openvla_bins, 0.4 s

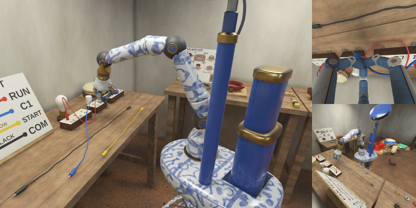R -290 -22 1140, -23 72 65, -89 12 -45, 2, tips 0 -8 130, 10 2 133, -8 3 133. Base. Camera 542, 3 -92 -39

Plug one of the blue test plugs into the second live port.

98 124 104 105 152 198 0 128 130 127 126 127 127 130 127 127 128 128 128
